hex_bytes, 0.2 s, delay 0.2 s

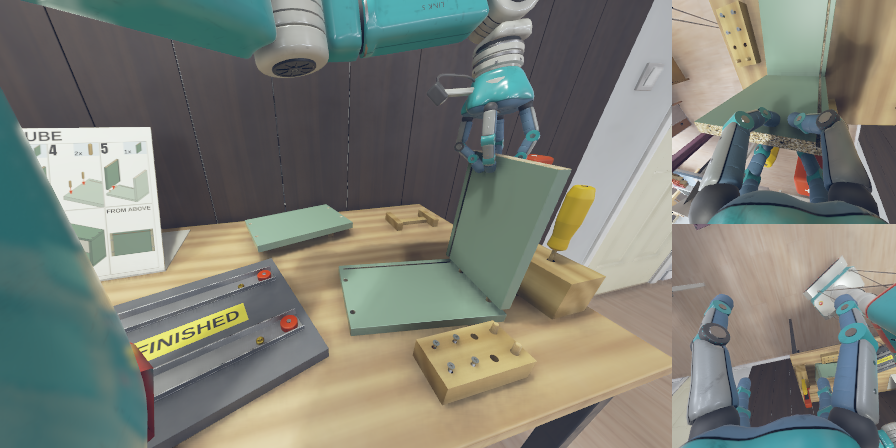R 482 -240 -259, 0 100 0, -70 0 72, 126, tips 0 -73 123, 72 0 123, 0 72 123, -72 0 123. L 239 70 352, 8 96 -26, -74 23 63, 21, tips 0 15 121, 15 0 121, 0 -19 122, -17 0 121. Base. Head 46 26. Camera 289, 0 43 90, 100 0 0

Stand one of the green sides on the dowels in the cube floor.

8008008008008008000008008008008008008008008008008008008007F980B82A800800800F4C80080180C800800800800800800800800800800800800800800
